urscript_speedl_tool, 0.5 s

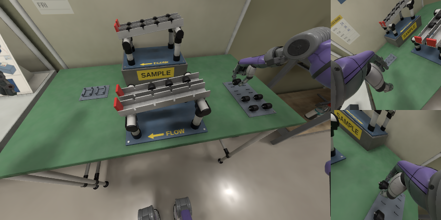R 336 322 420, 0 100 0, -34 0 94, 12, tips 15 28 124, 15 66 125, 7 44 65, -10 41 57. L -385 180 168, 0 100 0, -10 0 -100, 46, tips 15 -16 124, 24 -77 125, 7 -77 126, -10 -40 66. Base. Head -11 52. Camera 1277, 0 79 61, 100 0 0

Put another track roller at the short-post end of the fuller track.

speedl(in_tool([0.196, 0.019, -0.144, -0.01, 0.00, -0.59]), a=5) # right
rq_move(255) # right
set_thumb([0.000, 0.000, 0.000]) # right
set_index([0.000, 0.000, 0.000]) # right
set_middle([0.000, 0.002, -0.002]) # right
set_ring([0.000, 0.003, -0.003]) # right
speedl(in_tool([0.000, 0.000, 0.000, 0.00, 0.00, 0.00]), a=5) # left
rq_move(133) # left
set_thumb([0.000, 0.000, 0.000]) # left
set_index([0.000, 0.000, 0.000]) # left
set_middle([0.000, 0.000, 0.000]) # left
set_ring([0.000, 0.000, 0.000]) # left
set_base([0.000, 0.000, 0.000])
set_head([0.00, 0.00])
